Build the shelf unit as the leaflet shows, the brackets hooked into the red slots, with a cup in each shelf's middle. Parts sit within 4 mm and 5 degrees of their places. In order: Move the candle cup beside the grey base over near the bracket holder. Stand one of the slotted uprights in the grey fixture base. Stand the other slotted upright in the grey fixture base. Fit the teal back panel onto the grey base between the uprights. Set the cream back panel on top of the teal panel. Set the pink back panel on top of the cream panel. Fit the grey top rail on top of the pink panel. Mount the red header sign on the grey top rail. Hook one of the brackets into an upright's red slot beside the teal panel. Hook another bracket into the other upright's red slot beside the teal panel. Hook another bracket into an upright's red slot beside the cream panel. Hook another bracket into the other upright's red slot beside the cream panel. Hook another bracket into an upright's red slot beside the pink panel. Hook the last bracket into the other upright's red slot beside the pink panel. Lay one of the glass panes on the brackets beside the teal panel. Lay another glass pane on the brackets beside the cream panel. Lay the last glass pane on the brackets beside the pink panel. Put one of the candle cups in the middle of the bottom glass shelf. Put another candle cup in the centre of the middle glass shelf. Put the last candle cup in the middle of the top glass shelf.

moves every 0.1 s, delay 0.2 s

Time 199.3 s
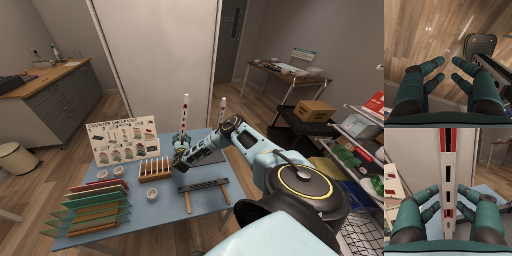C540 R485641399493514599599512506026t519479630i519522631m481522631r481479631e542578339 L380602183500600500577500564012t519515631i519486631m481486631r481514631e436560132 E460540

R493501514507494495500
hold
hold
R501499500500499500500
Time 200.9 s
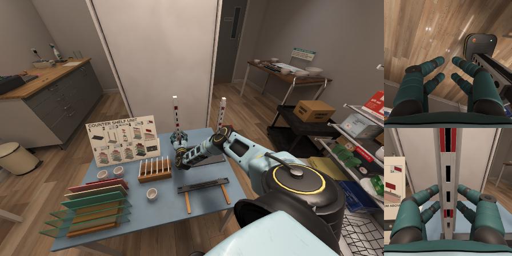C540 R480646408480500598598500520026t519479630i519522631m481522631r481479631e536586335 L380602183500600500577500564012t519515631i519486631m481486631r481514631e436560132 E460540

hold
R501506500
R501513500
R501518499
R501519499
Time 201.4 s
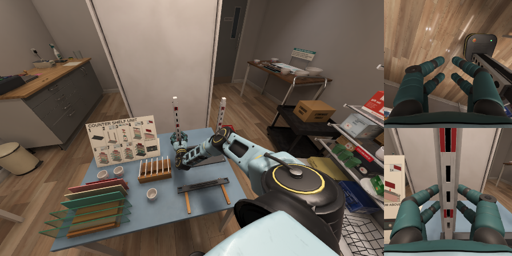C540 R480647408480500598598500520026t519479630i519522631m481522631r481479631e535587335 L380602183500600500577500564012t519515631i519486631m481486631r481514631e436560132 E460540

R501516499
R501513499
hold
hold
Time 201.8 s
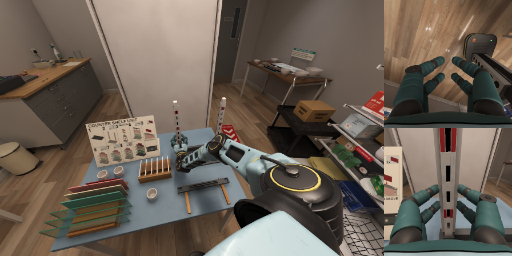C540 R480654408480500598598500520026t519479630i519522631m481522631r481479631e532592332 L380602183500600500577500564012t519515631i519486631m481486631r481514631e436560132 E460540

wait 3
R501501500t500511497i500482493m500482493r500517494
Rt499500500i500499500m500499500r500499500
Rt500498500i500502500m500502500r500498500
Rt500496500i500504500m500504500r500496500
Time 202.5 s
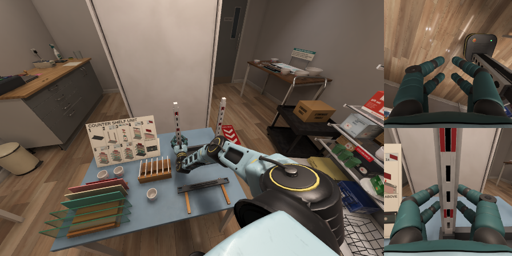C540 R479655408480500598598500520026t519479630i519522631m481522631r481479631e531594330 L380602183500600500577500564012t519515631i519486631m481486631r481514631e436560132 E460540

Rt500494500i500506500m500506500r500494500
Rt500493500i500506500m500506500r500493500
Rt500495500i500504500m500504500r500495500
Rt500498500
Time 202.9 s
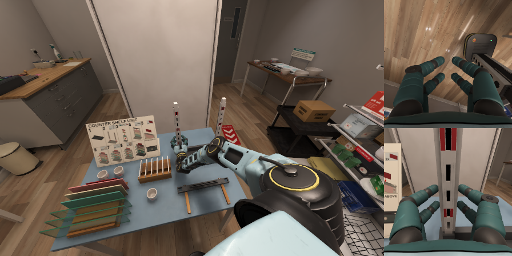C540 R479655408480500598598500520035t519475631i519526631m481526631r481475631e530594330 L380602183500600500577500564012t519515631i519486631m481486631r481514631e436560132 E460540

R502499495
R504499488
R506499478
R508499469
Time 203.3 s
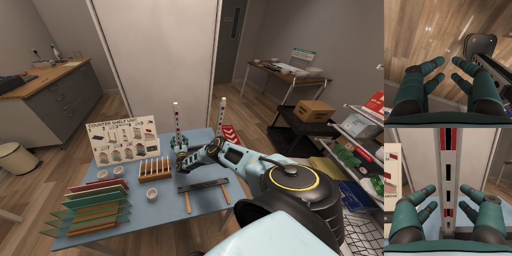C540 R480655408480500598598500520043t518470631i519530631m481530631r481470631e531594330 L380602183500600500577500564012t519515631i519486631m481486631r481514631e436560132 E460540

R511498460t500511500i500488500m500488500r500511500
R516496454502497498500
R521493449505494496500t500511500i500488500m500488500r500512500e529496505
R527489445508491493500t500502500i500496499m500496499r500504499e537497503
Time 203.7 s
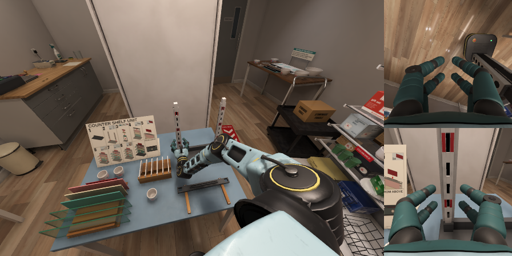C540 R482655399480501598598500520040t518472631i519528631m481528631r481472631e535592332 L380602183500600500577500564012t519515631i519486631m481486631r481514631e436560132 E460540

R530483443510489492500t500509497i500486495m500486495r500514495e546498500
R532475443511488492500t500502500i500496499m500497499r500503499e553496498
R525466447509491494500t500510497i500485495m500485495r500515495e549493497
R513457453504497498500t500500502i500502503m500502503r500498503
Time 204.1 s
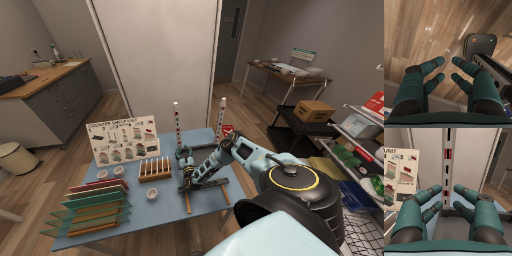C540 R489652381472497596596491528018t518482630i519517630m481517630r481483630e547591334 L380602183500600500577500564012t519515631i519486631m481486631r481514631e436560132 E460540

R500458459499503503500t500504499i500494499m500494499r500506499
R491468462494509508500t500496502i500506503m500506503r500494503
R488480466492512510500t500498501i500505502
R490490472491512509500
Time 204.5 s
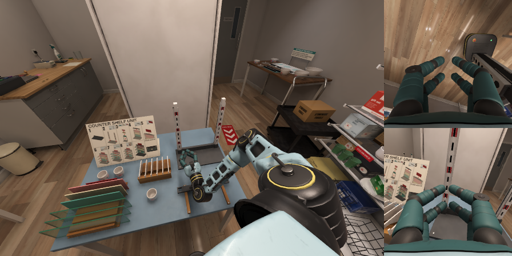C540 R494640365466493594593486533005t518488630i519510629m481510629r481490629e559588333 L380602183500600500577500564012t519515631i519486631m481486631r481514631e435560132 E460540

R494495480493509507500
hold
hold
hold
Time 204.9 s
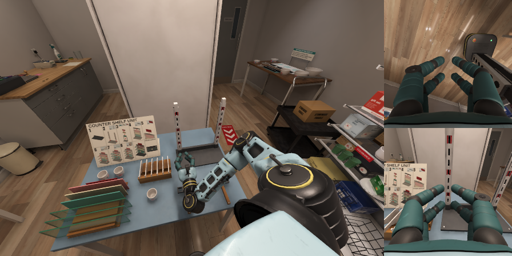C540 R491635355479500598598498521012t518486631i519514631m481513631r481486631e556591333 L380602183500600500577500564012t519515631i519486631m481486631r481514631e436560133 E460540

hold
hold
R501496499e498497500 L501496500e500493500
R501489499e498490500 L501489500e500487500
R501480500e499481500 L501480500e500479500
